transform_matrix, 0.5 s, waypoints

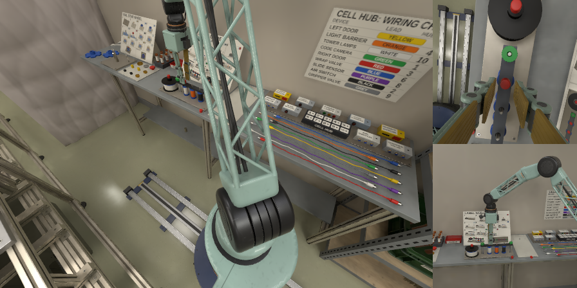R 702 -469 127, 0 0 -100, 1 -100 0, 35. Base. Camera 26 148 612, 37 -51 -77, -81 -59 0
matrix: 1.000 0.011 0.003 0.702 0.011 -1.000 -0.001 -0.469 0.003 0.001 -1.000 0.127; gripper: 0.035
base: 0.000 0.000 0.000

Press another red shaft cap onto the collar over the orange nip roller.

matrix: 0.899 -0.437 0.001 0.644 -0.437 -0.899 0.001 -0.442 0.000 -0.001 -1.000 0.150
